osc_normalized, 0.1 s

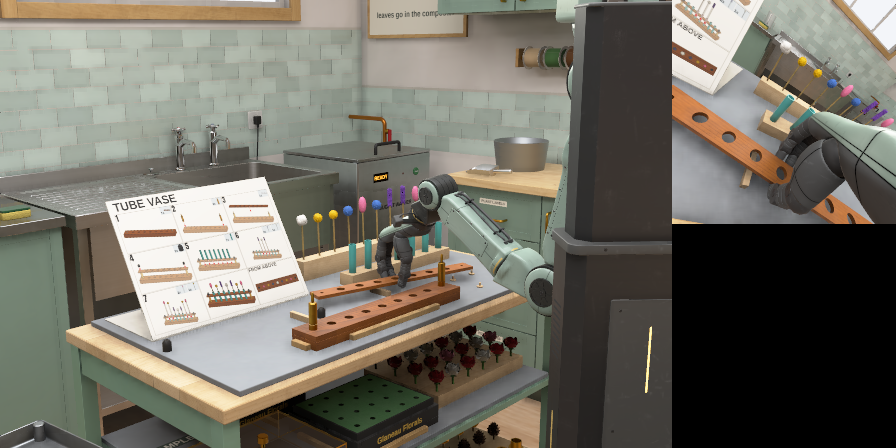R 482 349 46, 5 4 -100, 86 50 6, 35, tips 19 26 149, 30 80 150, 8 81 150, -13 49 77. Base. Camera -1382 484 592, 98 0 -22, 0 -100 -1

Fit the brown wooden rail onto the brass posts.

[-0.030, 0.007, 0.109, 0.000, 0.000, 0.000, 0.65, -0.001, 0.007, 0.001, 0.001, -0.015, -0.001, -0.005, -0.011, -0.001, 0.000, 0.001, -0.009, 0.000, 0.000, 0.000]
